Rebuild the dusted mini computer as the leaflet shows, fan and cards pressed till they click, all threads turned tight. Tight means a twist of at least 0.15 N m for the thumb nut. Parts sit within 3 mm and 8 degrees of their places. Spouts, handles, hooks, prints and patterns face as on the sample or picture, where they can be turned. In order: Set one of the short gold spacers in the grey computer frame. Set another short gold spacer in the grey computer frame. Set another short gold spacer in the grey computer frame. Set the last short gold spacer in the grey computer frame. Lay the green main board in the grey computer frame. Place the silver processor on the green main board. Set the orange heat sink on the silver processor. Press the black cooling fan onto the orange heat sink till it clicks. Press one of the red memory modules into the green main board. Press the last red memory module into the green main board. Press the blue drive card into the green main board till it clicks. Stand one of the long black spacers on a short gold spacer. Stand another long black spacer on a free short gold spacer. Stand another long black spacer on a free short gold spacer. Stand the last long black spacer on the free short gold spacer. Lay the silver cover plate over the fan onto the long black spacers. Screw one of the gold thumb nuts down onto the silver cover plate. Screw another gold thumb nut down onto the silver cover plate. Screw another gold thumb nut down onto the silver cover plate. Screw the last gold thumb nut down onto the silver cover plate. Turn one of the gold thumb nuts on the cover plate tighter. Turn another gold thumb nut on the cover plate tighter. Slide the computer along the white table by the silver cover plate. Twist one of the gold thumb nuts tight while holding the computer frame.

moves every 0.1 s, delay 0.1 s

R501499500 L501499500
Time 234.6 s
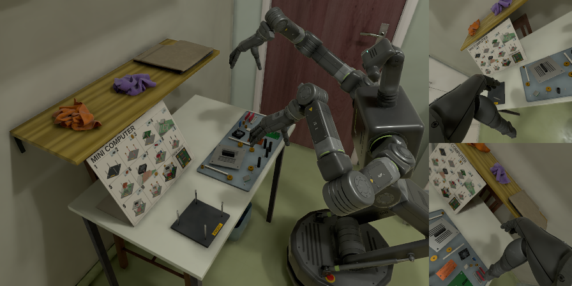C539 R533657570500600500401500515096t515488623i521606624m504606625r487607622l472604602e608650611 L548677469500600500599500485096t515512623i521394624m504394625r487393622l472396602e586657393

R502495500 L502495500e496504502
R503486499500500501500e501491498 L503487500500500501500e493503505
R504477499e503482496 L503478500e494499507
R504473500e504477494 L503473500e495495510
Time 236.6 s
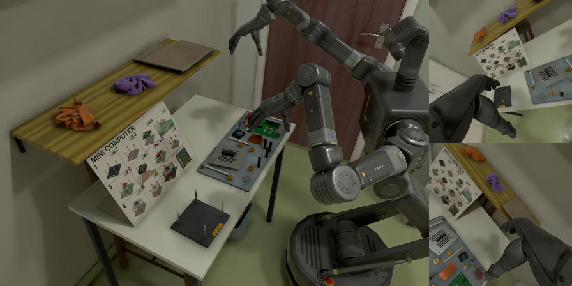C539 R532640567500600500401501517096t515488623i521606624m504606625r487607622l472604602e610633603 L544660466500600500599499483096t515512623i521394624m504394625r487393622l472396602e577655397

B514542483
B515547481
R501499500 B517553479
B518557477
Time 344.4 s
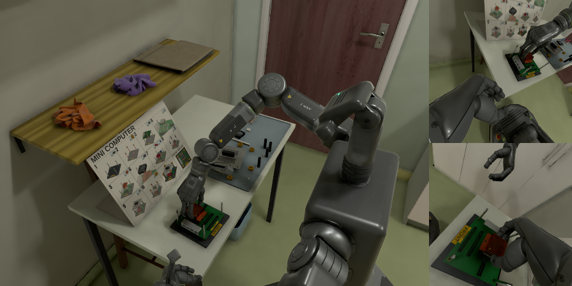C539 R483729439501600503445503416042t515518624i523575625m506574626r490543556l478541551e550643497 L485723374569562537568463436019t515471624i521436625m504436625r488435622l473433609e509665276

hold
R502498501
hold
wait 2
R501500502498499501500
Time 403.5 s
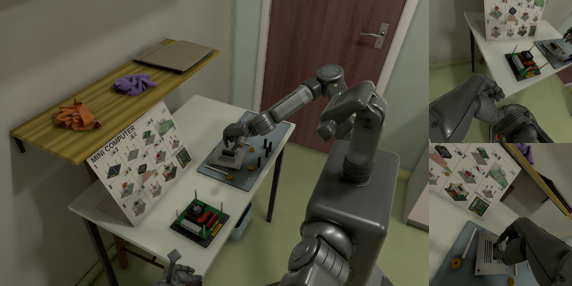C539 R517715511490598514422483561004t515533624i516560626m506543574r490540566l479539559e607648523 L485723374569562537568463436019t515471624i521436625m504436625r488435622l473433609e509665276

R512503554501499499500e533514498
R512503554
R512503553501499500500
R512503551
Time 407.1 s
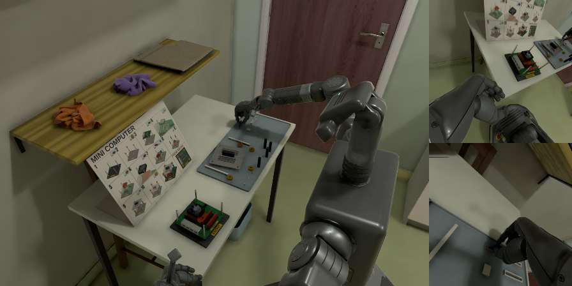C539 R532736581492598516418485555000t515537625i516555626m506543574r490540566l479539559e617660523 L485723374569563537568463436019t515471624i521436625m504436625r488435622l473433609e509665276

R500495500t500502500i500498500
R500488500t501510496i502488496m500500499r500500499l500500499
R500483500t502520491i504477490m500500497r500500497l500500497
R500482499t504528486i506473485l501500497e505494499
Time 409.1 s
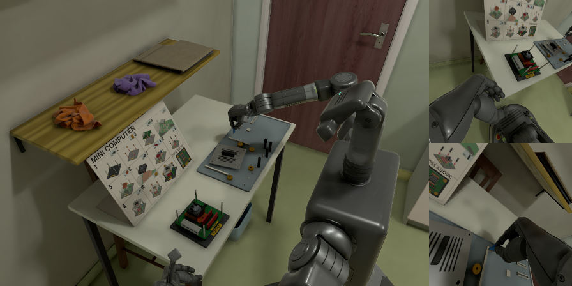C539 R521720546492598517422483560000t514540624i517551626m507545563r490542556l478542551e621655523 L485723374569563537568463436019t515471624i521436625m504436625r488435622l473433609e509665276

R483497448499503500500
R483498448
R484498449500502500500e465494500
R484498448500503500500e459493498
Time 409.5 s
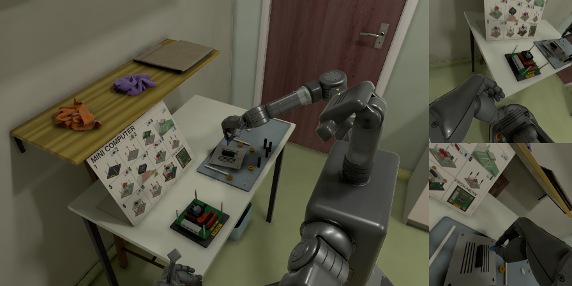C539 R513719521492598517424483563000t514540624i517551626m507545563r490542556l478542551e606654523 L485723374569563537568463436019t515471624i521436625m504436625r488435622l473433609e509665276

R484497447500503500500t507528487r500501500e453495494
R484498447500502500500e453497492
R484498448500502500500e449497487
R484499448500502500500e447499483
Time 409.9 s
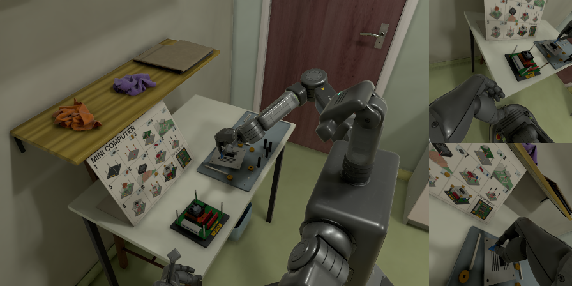C539 R507718501492598518426482565000t514540624i517551626m507545563r490543556l478542551e591652521 L485723374569563537568463436019t515471624i521436625m504436625r488435622l473433609e509664276

R484498450500502500500e450500480
R485498450499502500500e451501476
R485500451500502500500e452503473
R485502452500502500500e454505470
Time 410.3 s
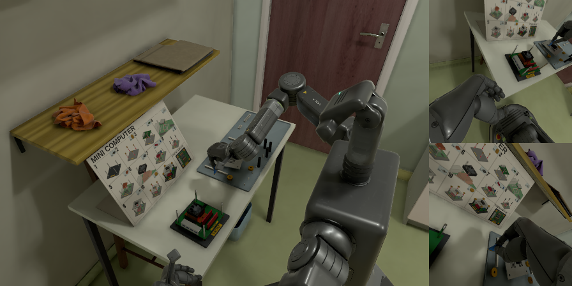C539 R499718476493598518429483568000t514540624i517551626m507545563r490543556l478542551e564653510 L485723374569562537568463436019t515471624i521436625m504436625r488435622l473433609e509665276

R485502453500502501500e458506468
R487505455500502501500e461508465
R489508458500502500500
R491510469
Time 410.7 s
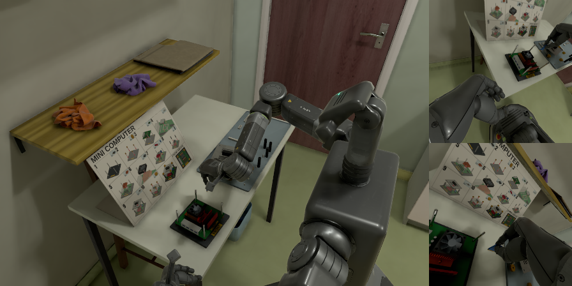C539 R493720456493598519431482570000t514540624i517551626m507545563r490543556l478542551e547656495 L485723374569562537568463436019t515471624i521436625m504436625r488435622l473433609e509665276

R495514483500501500500
R498515493
R500511498499500501500
R501505500
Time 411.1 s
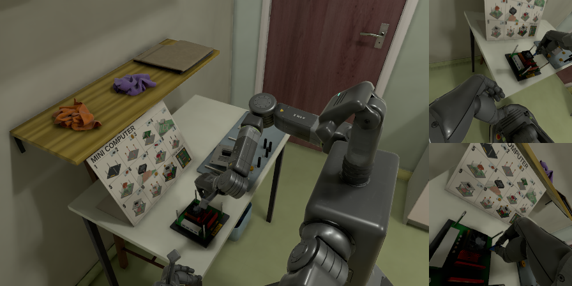C539 R490725449494598519432482571000t514540624i517551626m507545563r490543556l478542551e543660491 L485723374569562537568463436019t515471624i521436625m504436625r488435622l473433609e509665276

hold
hold
R501499500t508528487
hold
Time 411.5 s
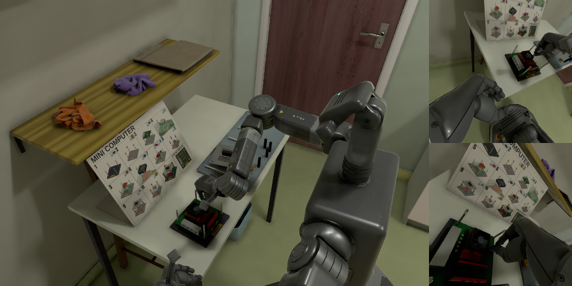C539 R490727449493598518432482571000t514540624i517551626m507545563r490543556l478542551e543661491 L485723374569562537568463436019t515471624i521436625m504436625r488435622l473433609e509665276

hold
hold
R502499502
hold
hold
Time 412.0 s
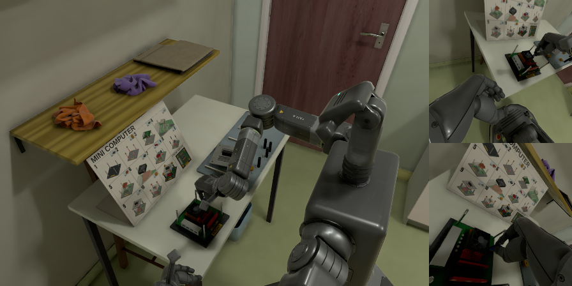C539 R491727449493598518432482571000t515540624i517551626m507545563r490543556l478542551e543661491 L485723374569562537568463436019t515471624i521436625m504436625r488435622l473433609e509665276

hold
R500502501502498499500
R500504501502496499500
R500504501
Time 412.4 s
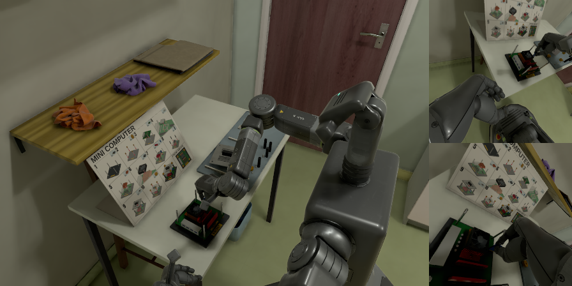C539 R490727449493598519431482570000t515540624i517551626m507545563r490543556l478542551e543661491 L485723374569562537568463436019t515471624i521436625m504436625r488435622l473433609e509665276

R501504501
R501503501
hold
hold
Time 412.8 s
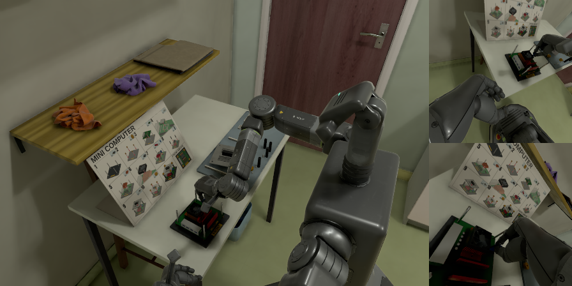C539 R490729449493598520429481568000t515540624i517551626m507545563r490543556l478542551e543662491 L485723374569562537568463436019t515471624i521436625m504436625r488435622l473433609e509665276

R502504500t509532484i507468482
R503506499t509533483i507467481e497499496
R503508499e497502496
R503511500t509533482
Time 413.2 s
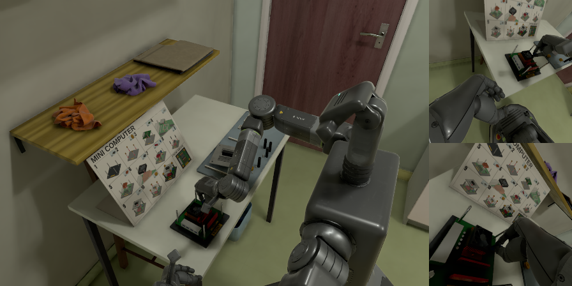C539 R490729449492598520429481568000t515540624i517551626m507545563r490543556l478542551e543661491 L485723374569562537568463436019t515471624i521436625m504436625r488435622l473433609e509665276

R503514501500500499500
R504516501t509533483
R504516500t505532483i507465479
R504519499
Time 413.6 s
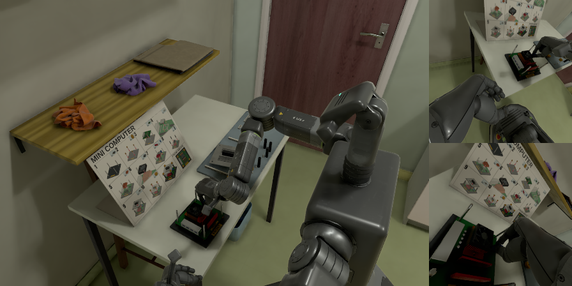C539 R491731449491597521430479568000t513542623i517552626m507545563r490543556l478542551e543663490 L486723374569563537568463436019t515471624i521436625m504436625r488435622l473433609e509665276

hold
hold
R502511502
R502506503
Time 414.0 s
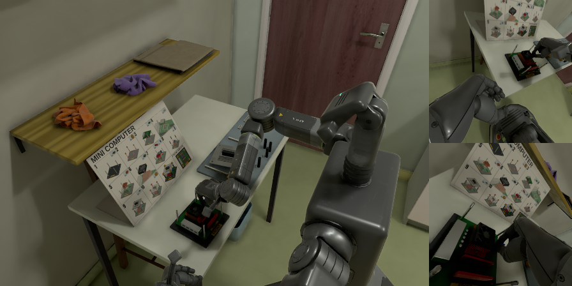C539 R491732448491597521430479568000t512545621i517555627m507545563r490543556l478542551e542664490 L485723373569562537568463436019t515471624i521436625m504436625r488435622l473433609e509665276

R501501503
R500497503
R500494502
R501492502
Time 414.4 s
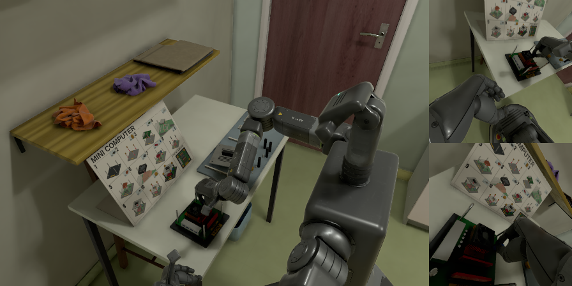C539 R490731449493598520429481568000t512544622i517554626m507545563r490543556l478542551e543663490 L485723374569562537568463436019t515471624i521436625m504436625r488435622l473433609e509665276

hold
hold
hold
R501500501
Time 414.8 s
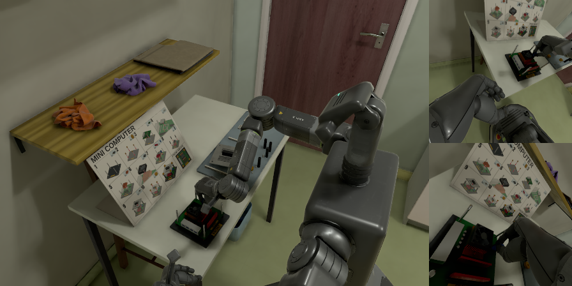C539 R490730449493598520429481568000t513544622i517554626m507545563r490543556l478542551e543662491 L485723374569562537568463436019t515471624i521436625m504436625r488435622l473433609e509665276

R501503501e498497497
R501504501e498499497
R501504501t505522490i505471486
Rt501508497i501490496
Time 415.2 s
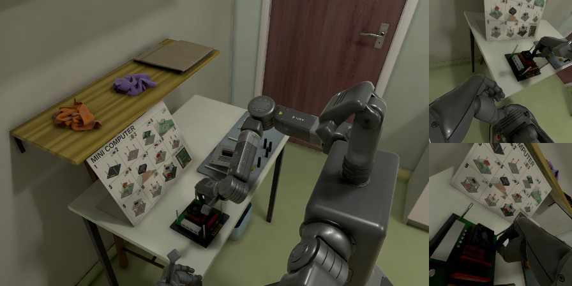C539 R490731449493598520429481568000t512544622i517554626m507545563r490543556l478542551e543662490 L485723374569562537568463436019t515471624i521436625m504436625r488435622l473433609e509665276

Rt500499500i500501500
hold
R501502501t501498500i501501500
Rt501497500i500501500
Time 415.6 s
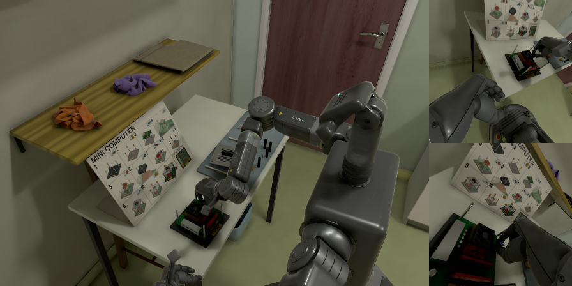C539 R490732449493598520429481568000t512542622i517557627m507545563r490543556l478542551e543663490 L485723374569562537568463436019t515471624i521436625m504436625r488435622l473433609e509665276

Rt501493500i499506499m500499502r500499501l500499501
Rt502489502i498507499m500499505r500500503l500499504
Rt502492502i499504499m500499504r500499504l500499503
Rt502497502m500499507l501499506
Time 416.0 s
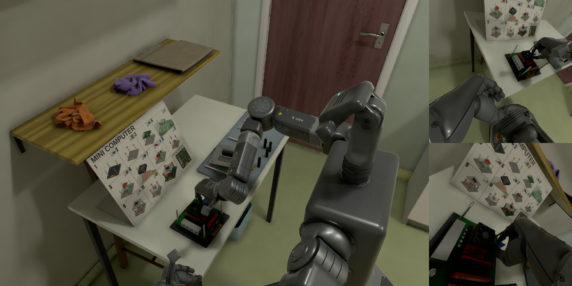C539 R490732449493598520429481568006t514532624i516562626m507544567r490542559l478540554e543663490 L485723374569562537568463436019t515471624i521436625m504436625r488435622l473433609e509665276

Ri500499500r500497504
Rm500500505r500498504l501499504
hold
Rm500500502r500500502
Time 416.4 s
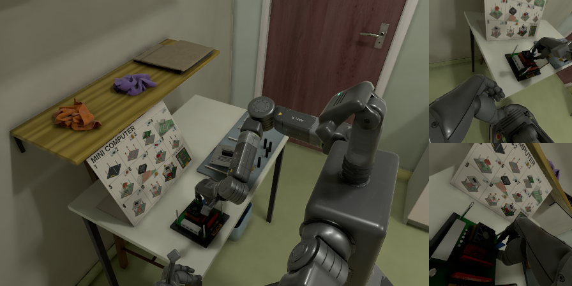C539 R490732449493598520429481568005t515533625i516562626m507543574r490540564l479539559e543663490 L485723374569562537568463436019t515471624i521436625m504436625r488435622l473433609e509665276

Rr500500502
R501498500
R501490500
R502481501
R505477506500499500500
R511477511499498500500t500497500i499502500
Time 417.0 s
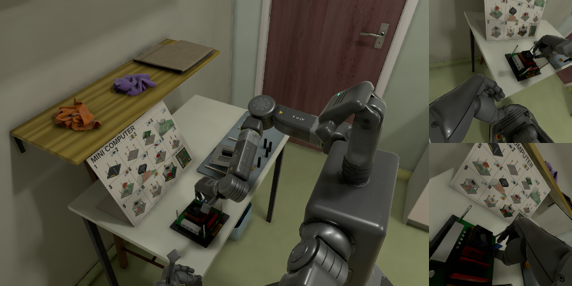C539 R491727449493598520429481568005t515533625i516562626m507543574r490540565l479539559e544659492 L485723374569562537568463436019t515471624i521436625m504436625r488435622l473433609e509665276

R521480522497497500500t500496500i499504500e525484528
R530484533495496500500e539485538
R536490540494495499500e552489544
R539494541494495499500e560493542
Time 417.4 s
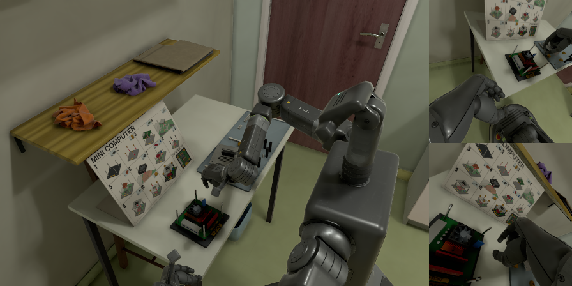C539 R500719460492599515426484565010t514529625i515565626m507543574r490540565l479539559e560654507 L485723374569562537568463436019t515471624i521436625m504436625r488435622l473433609e509665276

R540495542494495500500e569496538
R539496541494495500500e576499532
R540498542494495500500e585502526
R539499541494495500500e588506516
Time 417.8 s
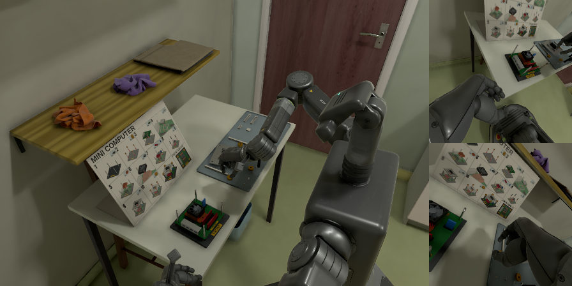C539 R517718477492600505421491560011t514529625i515565626m507543574r490540565l479539559e593653522 L485723374569562537568463436019t515471624i521436625m504436625r488435622l473433609e509665276

R540498543495494499500e592508506
R539499542495495499500e589511496
R538501541494495500500e583514486
R536503539494495500500
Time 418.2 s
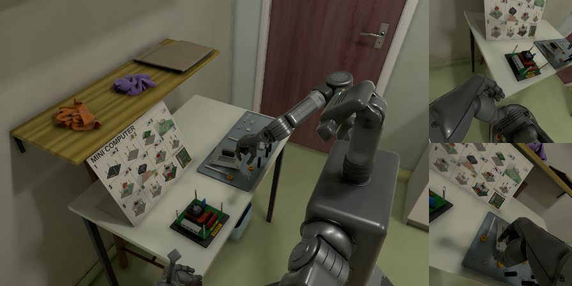C539 R534718495493600496416496554011t514529625i515565626m507543574r490540565l479539559e631658521 L485723374569562537568463436019t515471624i521436625m504436625r488435622l473433609e509665276

R533506537495496500500
R528511532496496500500
R519516522497497499500
R510519512
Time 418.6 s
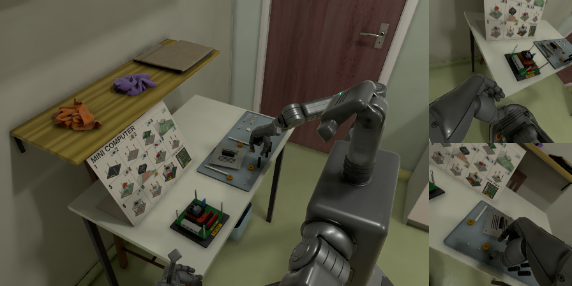C539 R547721509492599488413499549011t514529625i515565626m507543574r490540565l479539559e650662512 L486723374569563537568463436019t515471624i521436625m504436625r488435622l473433609e509665276

R503516505
R500510501
hold
R500501500
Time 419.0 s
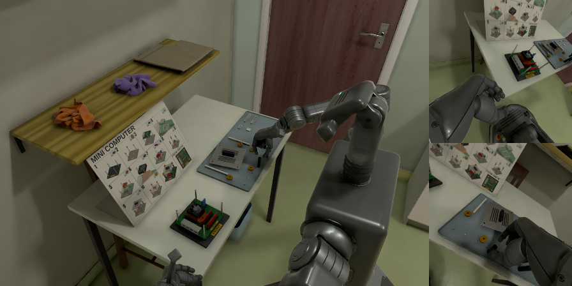C539 R549727511494599488412500548011t514529625i515565626m507543574r490540566l479539559e650663512 L485723374569563537568463436019t515471624i521436625m504436625r488435622l473433609e509665276

hold
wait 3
R499500500
R498500500
hold
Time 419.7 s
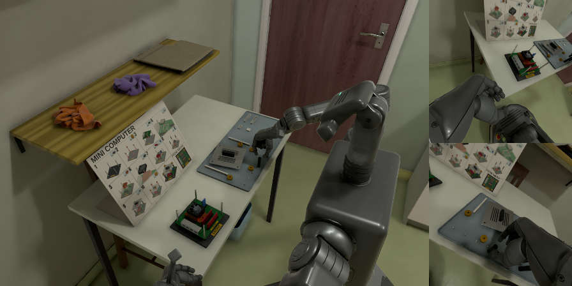C539 R549728511494599488413500548011t514529625i515565626m507543574r490540566l479539559e650662513 L485723374569563537568463436019t515471624i521436625m504436625r488435622l473433609e509665276

hold
hold
R499504500500499500500
R499510500
R500514501
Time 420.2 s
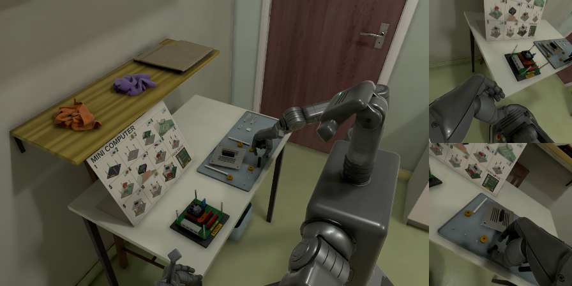C539 R548728511494599488412500548011t514529625i515565626m507543574r490540566l479539559e649662513 L485723374569563537568463436019t515471624i521436625m504436625r488435622l473433609e509665276

R500515501
R500514500
R499511500
R500506500
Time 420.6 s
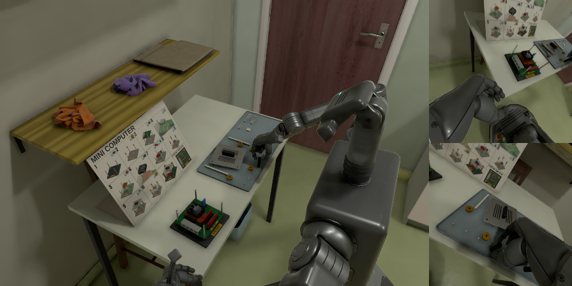C539 R548734511494599488412500548011t514529625i515565626m507543574r490540566l479539559e648662514 L485723374569563537568463436019t515471624i521436625m504436625r488435622l473433609e509665276

hold
hold
Rt501504500i501496500
Rt501506500i501494500
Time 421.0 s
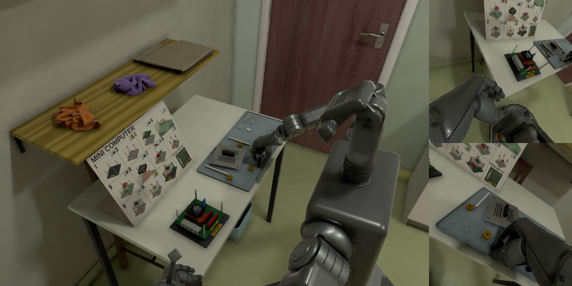C539 R548736511494599488412500548010t515529625i515565626m507543574r490540566l479539559e647662514 L485723374569563537568463436019t515471624i521436625m504436625r488435622l473433609e509665276

Rt501506500i501494500
R499500500t500505500i500494500
Rt500505500i501494500
Rt500503499i501496499
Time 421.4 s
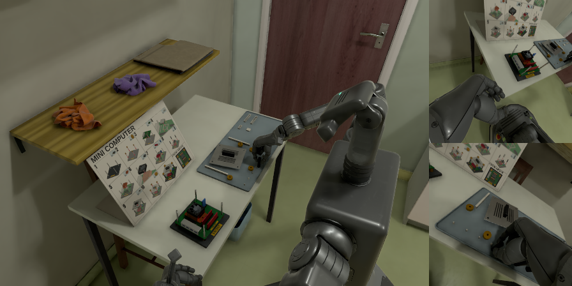C539 R548736510494599488412500548001t515535625i516559626m507543574r490540566l479539559e647662514 L485723374569563537568463436019t515471624i521436625m504436625r488435622l473433609e509665276

Rt500506497i501494497m500500498r500501498l500500498
Rm500500497r500500497
R500498500t501509498i501492498m500500497l500500497
R500492500t501508499m500500497r500500497
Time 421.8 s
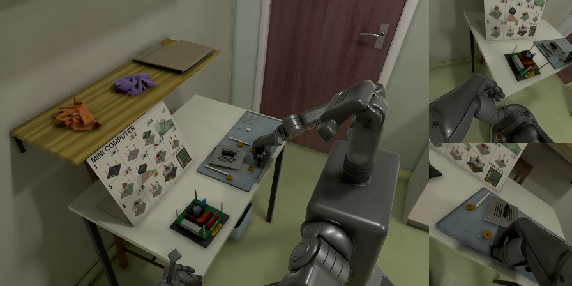C539 R548736510494599488412500548001t515535624i516558625m507543572r490540563l479539557e647662514 L485723374569563537568463436019t515471624i521436625m504436625r488435622l473433609e509665276

R499485501m500500497l501501498
R499483500
R500485500m500500497r500501498l500501498
R500491500499500500500
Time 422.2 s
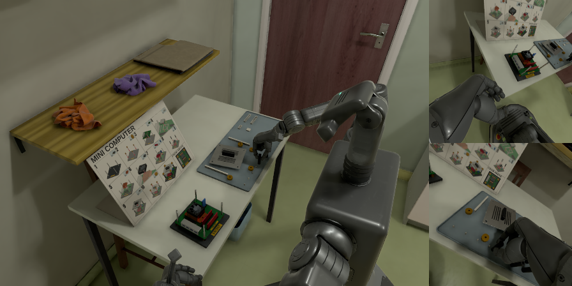C539 R548731510494599488412500548000t515535625i516558626m507544569r490540561l479540555e648662513 L485723374569563537568463436019t515471624i521436625m504436625r488435622l473433609e509665276

hold
hold
hold
R497493498500499500500
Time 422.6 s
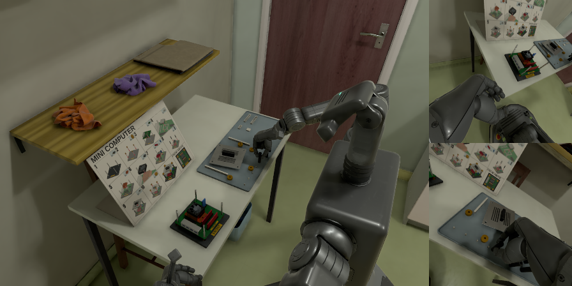C539 R548729510493599487412500548000t515535625i516558626m507544567r491541559l479540554e649662513 L485723374569563537568463436019t515471624i521436625m504436625r488435622l473433609e509665276

R492485493500497500500
R483482484500492500500
R474482476500488500500
R468483470500485500500
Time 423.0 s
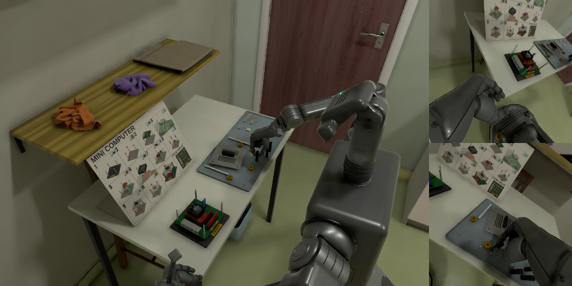C539 R543723506494599487408500540000t515535625i516558626m507544567r491541559l479540554e646662515 L486723374569563537568463436019t515471624i521436625m504436625r488435622l473433609e509665276

R463484466500483501500e456487517
R461486464500482501500e451483515
R460487463500482500500
R461489462500482500500
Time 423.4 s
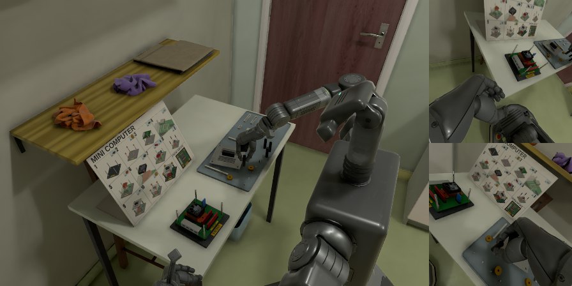C539 R525716489498599486401500513000t515535625i516558626m507544567r491541559l479540554e622654522 L485723374569563537568463436019t515471624i521436625m504436625r488435622l473433609e509665276

R462489463499482501500t502508498m500501499r499501499
R461489463499481501500
R461490463500481501500e444488495
R461490463500482501500e446487491
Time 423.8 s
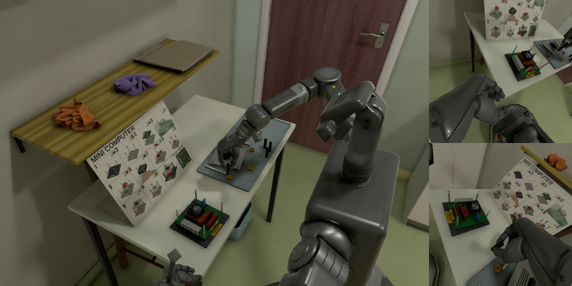C539 R509712473502599486401500485001t516535625i516558626m507545566r490542559l478540554e599649522 L485723374569563537568463436019t515471624i521436625m504436625r488435622l473433609e509665276

R461489463500482501500
R461489463499482500500
R463492464499482500500
R463491464500482501500
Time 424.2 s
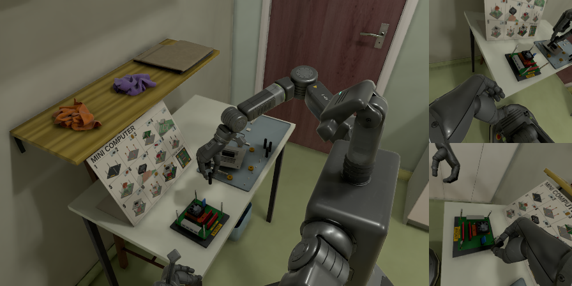C539 R494709458506599486408500462001t516535625i516558626m507545566r490542559l478540554e581647518 L485723374569562537568463436019t515471624i521436625m504436625r488435622l473433609e509664276

R464492465500483501500e454506476
R464494465500483501500e453508471
R465496465500483501500e455512468
R469499469500485501500e463513469
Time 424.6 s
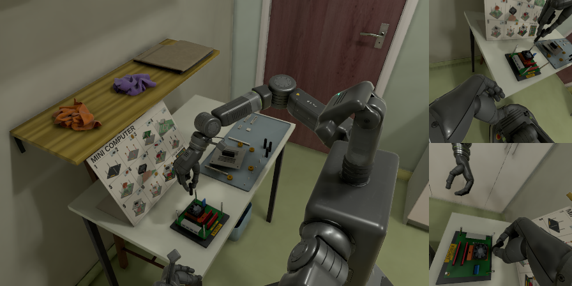C539 R476706441509599488423499437001t516535625i516558626m507545566r490542559l478540554e555652503 L485723374569562537568463436019t515471624i521436625m504436625r488435622l473433609e509665276

R474504475500487501500e468515470
R483510484500491501500e480515479
R492514492e490512489
R498512498500499501500e495508495
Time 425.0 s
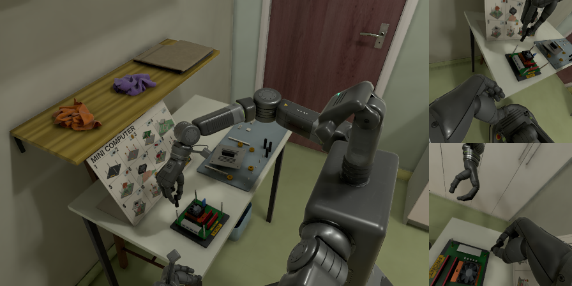C539 R467709433510599489432499427001t516535625i516558626m507545566r490542559l478540554e546657495 L485723374569562537568463436019t515471624i521436625m504436625r488435622l473433609e509665276

R501508500e498504498
R501503501
hold
hold
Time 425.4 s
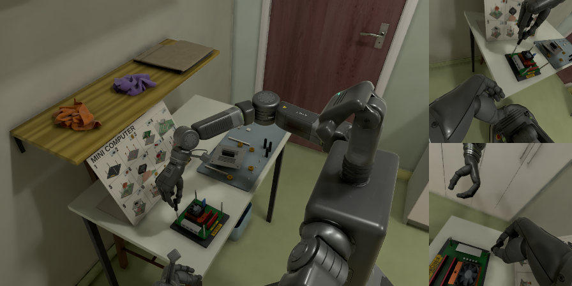C539 R467712433510599489432499426001t516535625i516558626m507545566r490542559l478540554e545659494 L485723374569562537568463436019t515471624i521436625m504436625r488435622l473433609e509665276

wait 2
R503499501
hold
R503498501
hold
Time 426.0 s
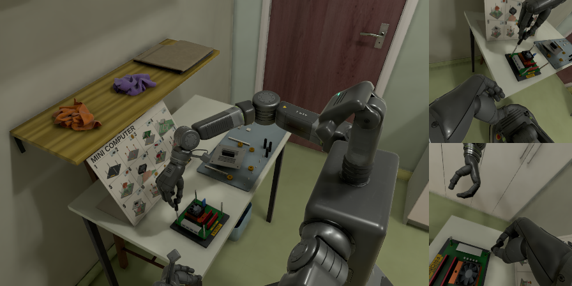C539 R467712433510599489432499426001t516535625i516558626m507545566r490542559l478540554e546659494 L485723374569562537568463436019t515471624i521436625m504436625r488435622l473433609e509665276

hold
R501499500
R501500500
R501502501499500500500
R501503502
